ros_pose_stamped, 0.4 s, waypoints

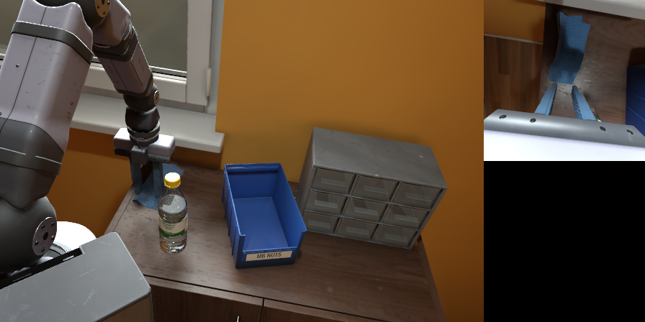R 329 -297 64, 1 -1 -100, -71 -71 0, 38. Camera -328 -14 738, 59 -52 -62, -59 -80 10
pose: {position: {x: 0.3294, y: -0.2966, z: 0.0642}, orientation: {x: 0.924, y: -0.383, z: 0.005, w: 0.002}}
gripper: {position: 0.0379}

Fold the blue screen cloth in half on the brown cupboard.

pose: {position: {x: 0.3291, y: -0.2964, z: 0.0560}, orientation: {x: 0.924, y: -0.383, z: 0.004, w: 0.002}}
